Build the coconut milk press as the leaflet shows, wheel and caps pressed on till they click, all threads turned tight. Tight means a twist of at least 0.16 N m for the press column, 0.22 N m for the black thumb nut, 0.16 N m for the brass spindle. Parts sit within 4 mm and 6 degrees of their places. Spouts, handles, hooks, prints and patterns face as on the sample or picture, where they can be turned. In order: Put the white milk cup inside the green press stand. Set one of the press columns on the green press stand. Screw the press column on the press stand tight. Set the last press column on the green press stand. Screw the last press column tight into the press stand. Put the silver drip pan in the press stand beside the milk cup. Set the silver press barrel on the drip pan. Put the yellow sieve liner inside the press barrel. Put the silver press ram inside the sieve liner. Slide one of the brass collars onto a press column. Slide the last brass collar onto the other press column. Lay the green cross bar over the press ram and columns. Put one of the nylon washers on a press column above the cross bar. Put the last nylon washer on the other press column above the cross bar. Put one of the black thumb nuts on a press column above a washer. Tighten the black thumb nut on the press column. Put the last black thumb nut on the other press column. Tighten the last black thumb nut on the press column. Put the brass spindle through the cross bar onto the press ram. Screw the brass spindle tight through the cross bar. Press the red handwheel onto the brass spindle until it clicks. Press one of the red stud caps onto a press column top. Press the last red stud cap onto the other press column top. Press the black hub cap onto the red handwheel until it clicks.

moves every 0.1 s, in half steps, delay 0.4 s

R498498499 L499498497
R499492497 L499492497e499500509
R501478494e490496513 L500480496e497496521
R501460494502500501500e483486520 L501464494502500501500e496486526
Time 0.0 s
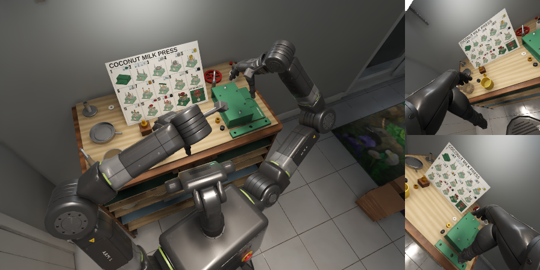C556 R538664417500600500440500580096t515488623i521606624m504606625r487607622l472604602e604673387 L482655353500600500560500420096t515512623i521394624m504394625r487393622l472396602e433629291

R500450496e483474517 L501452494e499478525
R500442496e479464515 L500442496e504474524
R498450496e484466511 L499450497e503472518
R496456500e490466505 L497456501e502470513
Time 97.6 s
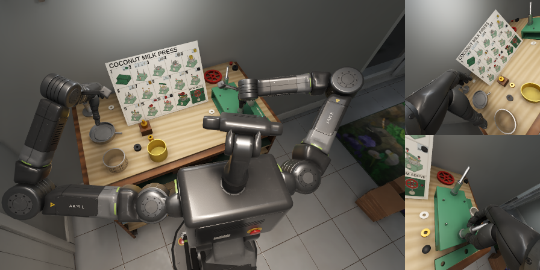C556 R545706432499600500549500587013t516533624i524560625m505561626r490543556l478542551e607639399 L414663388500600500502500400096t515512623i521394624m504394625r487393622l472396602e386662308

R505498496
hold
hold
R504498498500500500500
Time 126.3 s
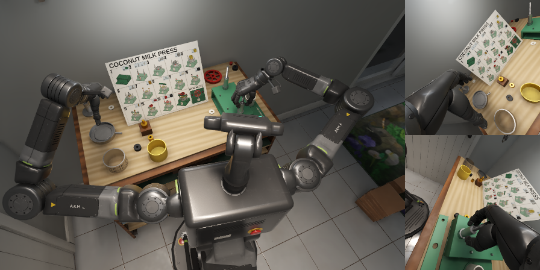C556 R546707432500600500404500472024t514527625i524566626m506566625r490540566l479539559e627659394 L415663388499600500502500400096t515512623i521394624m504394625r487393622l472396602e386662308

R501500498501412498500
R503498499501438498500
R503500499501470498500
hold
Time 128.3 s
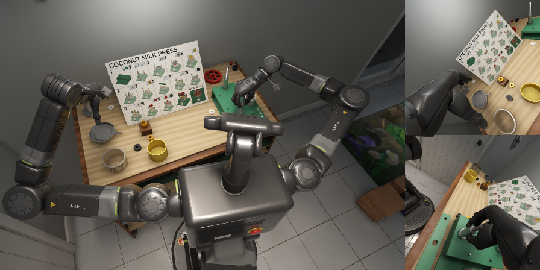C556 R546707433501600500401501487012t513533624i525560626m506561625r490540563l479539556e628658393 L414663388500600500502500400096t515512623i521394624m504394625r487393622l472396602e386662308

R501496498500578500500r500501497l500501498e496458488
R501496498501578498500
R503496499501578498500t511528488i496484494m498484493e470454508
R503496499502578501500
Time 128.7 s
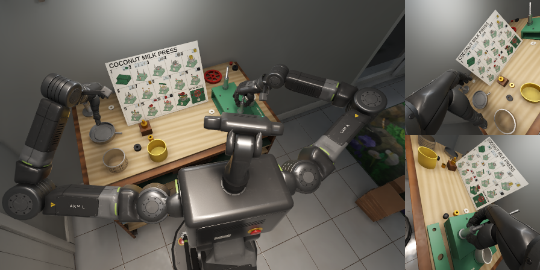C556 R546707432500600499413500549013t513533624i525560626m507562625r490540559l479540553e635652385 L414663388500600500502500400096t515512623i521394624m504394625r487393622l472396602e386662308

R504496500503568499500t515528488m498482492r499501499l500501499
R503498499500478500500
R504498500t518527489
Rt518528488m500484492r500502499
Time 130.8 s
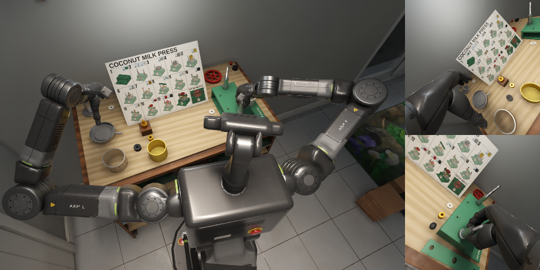C556 R545707432500600499456500590012t512534624i524559626m505561625r490543556l478542551e630643385 L414663388500600500502500400096t515513623i521394624m504393625r487393622l472396602e386662308

Lt499506494i500494493m500491493
Lt499502497r500493494
hold
Rt511521493i497487495m499489495 L500502500t500496504i500506505m500506504r500505504l501504505
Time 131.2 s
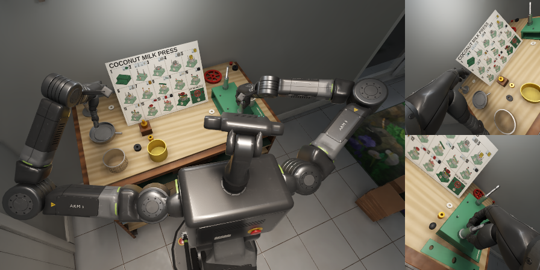C556 R546707432500600500456500590012t513534624i524559626m507562625r490543556l478542551e630643385 L415663388500600500502500400096t516534609i521373610m504375613r487376611l470381590e386662308

Rt502504499i499498499m500498499 L496510502t500490508i500511509m500511509r500509507l502509509
R499496497t500499500i500501500m500501500 L489522507500504500500i500503502m500502501r500505505l501504505
Rt500498500i500502500m501502500 L479540515500510500500t500501499i500501501m500501501r500501501
Ri499502500m500501500 L472558523500522500500t501500500i500503503m500504503r500504503l501502502
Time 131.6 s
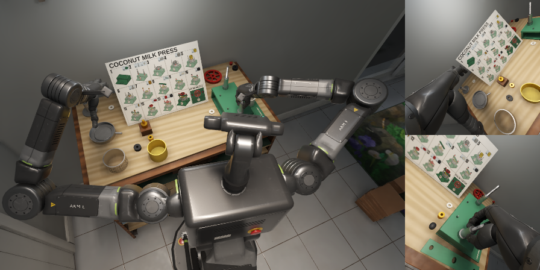C556 R546707432500600500456500590012t513533624i525560626m507562625r490543556l478542551e630643385 L415664388500600500502500400096t515535607i521372608m504371609r487371606l470376585e386662308

R500498500t501498500i499502500m500501500 L466574526500538500500i500504503m500505504
R502494501t501494500i499508499m500506499r500498502l500499502 L464582529501548498500t500497502i500505504m500505504l501503503
R503484499t502494500i499507499m500507499r500499504l500499503 L461586530501554498500t499497502i500502501m500502501r500501501
R503468499t502496500i500504499m500505499r500497504l501497504 L463582531502556501500
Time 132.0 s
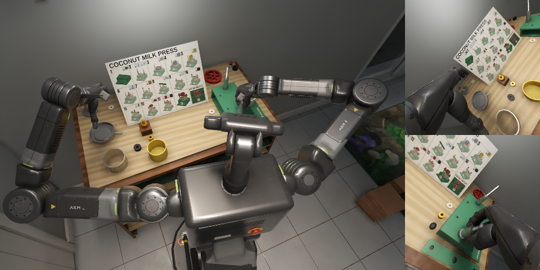C556 R546707432500600499456500590017t512531624i525562626m507565626r490543556l478542551e630642385 L411670390499600500496500400096t515530612i521376612m504375613r487376611l471380590e386664306

R502444501m500499500r500499506l501499505 L463582531502558501500t500498501
R502426501i500499500m500497500r500499503 L462584533502558501500t500496502i500504502m500502501
R502416501r500500502l500500503 L462584533502556501500t501480508i500512505m500507502
R503418499r500500502 L463584531502556501500t500500501i500499500m500499500
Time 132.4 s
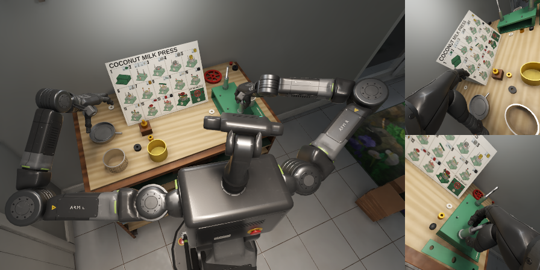C556 R545703432500600500456500590030t514526624i524569625m507571625r490541559l478540554e631641384 L402691398500600499456500410096t515526615i521382616m504381618r487380614l472384593e385669305

R505436499l500500502e498478485 L464584529502554501500t500504498i500496498e508506577
R518456497r500500502 L465580528502546501500m500496499
R539466493500502500500r500500502 L469568524501530503500
R563466489 L480556518501514503500
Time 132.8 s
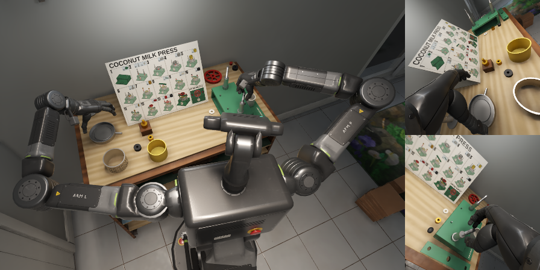C556 R545686432500600500456500590028t515525624i524568625m507568625r490540563l478539558e631637381 L393710405501600500422500437096t515515620i521389620m504385619r487380614l472384593e386670318

R585464483500504500500 L489536510
R597464479500506500500 L496518502502502501500
R599464478500506500500e552542448
R598466480501506498500e546550455 L501500498
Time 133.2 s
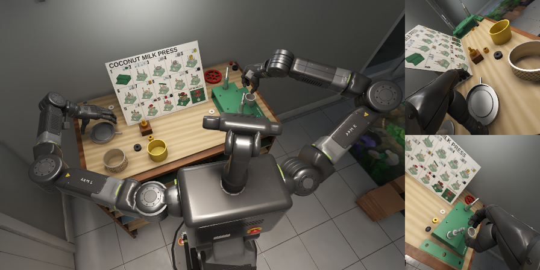C556 R553678431500600500457500590028t515525624i524568625m507568625r490540566l478540559e636638375 L387726411501600500410500457096t515525615i521382616m504381618r487380614l472384593e388673332

R599466483501506498500
R596470483498506499500
R586470484
R570476488
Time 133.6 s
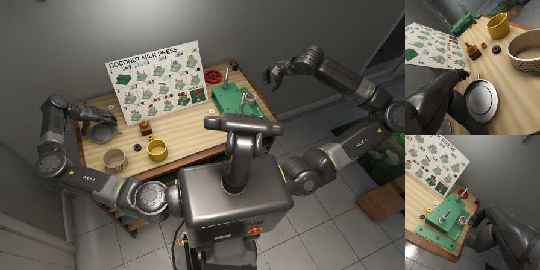C556 R571671427499600500460500592028t515525624i524568625m507568625r490540566l478540559e645645367 L386728411500600500409501458096t515525615i521382616m504381618r487380614l472384593e389674333

R547484491
R526490495
hold
hold
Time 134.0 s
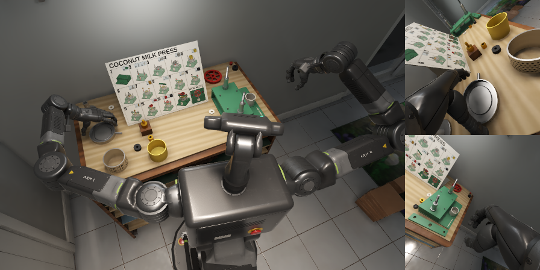C556 R592664423499600500463500593028t515525624i524568625m507568625r490540566l478540559e653657358 L386729411500600500409500458096t515525615i521382616m504381618r487380614l472384593e389674333

R500500500
hold
hold
hold
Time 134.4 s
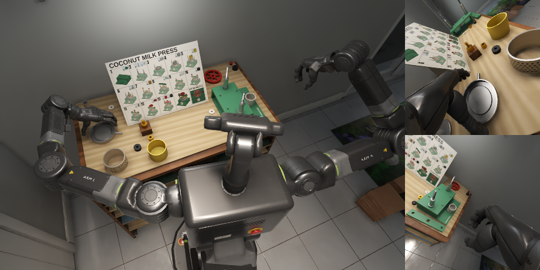C556 R595663422500600500463500593028t515525624i524568625m507568625r490540566l478540559e653658357 L386729411500600500409500458096t515525615i521382616m504381618r487380614l472384593e389674333

L503496499
hold
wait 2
L500504500498498499500
L501512503
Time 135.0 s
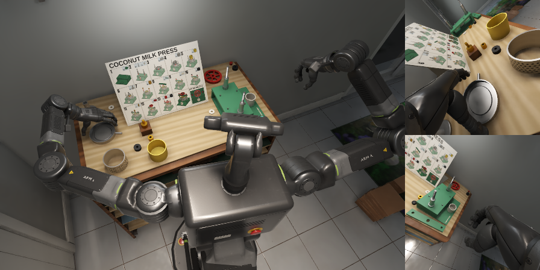C556 R596663422500600500463500593028t515525624i524568625m507568625r490540566l478540559e653658357 L386728411500600500409500458096t515525615i521382616m504381618r487380614l472384593e389674333

L501524503499498502500
L502532501
L503526499
L501516498
L500508500
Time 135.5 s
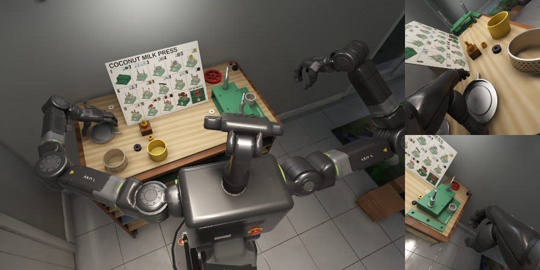C556 R596663422500600500463500593028t515525624i524568625m507568625r490540566l478540559e653658357 L386730411500600500410500457096t515525615i521382616m504381618r487380614l472384593e389675333

hold
hold
hold
hold
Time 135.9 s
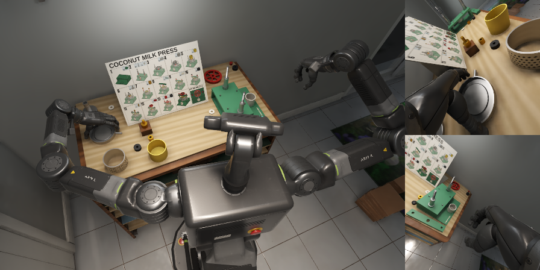C556 R596663422500600500463500593028t515525624i524568625m507568625r490540566l478540559e653658357 L386736411500600499410500457096t515525615i521382616m504381618r487380614l472384593e389677333

Lt500496502i500504503m500505503r500506504l500505504
L500500500t500496503
Lt500496503i500505503m500505503r500506504l500505504
Li500505503m500505503r500506503l500505504
Lt500498501i500505503m500504503r500506503l500505504
Lt500498501i500504503m500505503r500506503
Lt500497502i500505503m500505503r500505502l500506504
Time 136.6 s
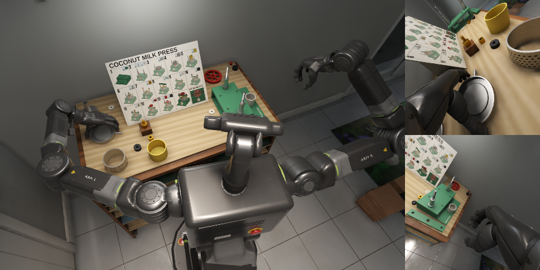C556 R596663422500600500463500593028t515525624i524568625m507568625r490540566l478540559e653658357 L386736411500600500410500457096t515522617i521385618m504385620r488385617l472388596e389677334

Lt500498501i500501500m500505502r500504501l500505503
Lt500499500m500506501r500505500
R500498500 Lt500494502i500506502m500501500l500502501
Lt500489504i500509503m500501500
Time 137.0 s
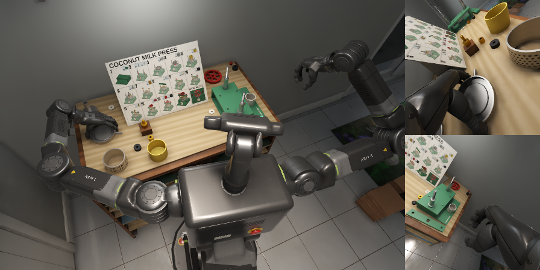C556 R596663422500600500463500593028t515525624i524568625m507568625r490540566l478540559e653658357 L386736411500600500410500457096t515520619i521389622m504391624r488392621l472394601e389677334

Lt500483505i500510504m500502500r500502501
L498500499t499483505i500510504m500504501r500503501
L500498500t499484504
Li499512504
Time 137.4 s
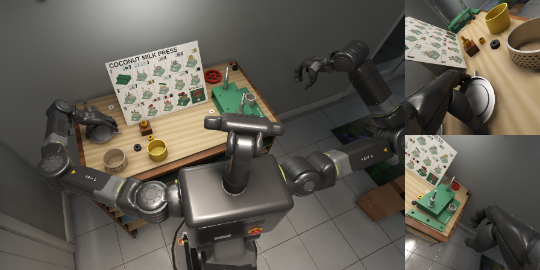C556 R596663422500600500463500593028t515525624i524568625m507568625r490540566l478540559e653658357 L386736411500600500410500457096t515520619i521390622m504393625r488397621l472399604e389677334

Lr501503501
hold
hold
L501486498t498487503i499512504
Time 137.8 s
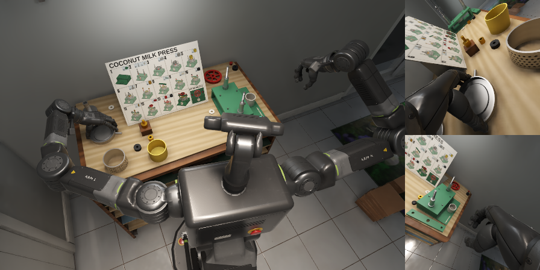C556 R596663422500600500463500593028t515525624i524568625m507568625r490540566l478540559e653658357 L386736411500600499410499457096t516517621i521389622m504392625r487396621l472399604e389677334

L503470499
L511444504
L523420509
L529402513500498500500e500464500
L532396512t498487503i499508503m501506501e501462505
L525404508500498500500e502466504
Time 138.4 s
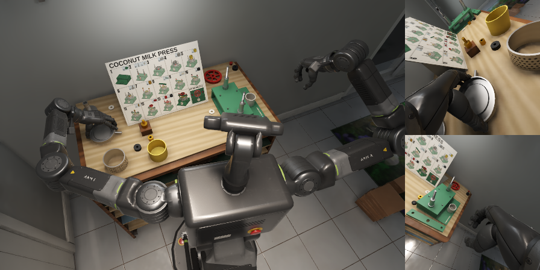C556 R595663422500600500463500593028t515525624i524568625m507568625r490540566l478540559e653658357 L386733411500600499410499457096t516517621i522390622m504392625r487396622l472399604e389676333

L517422506500496500500
L525442508
L540456510501498498500
L563464515501496498500
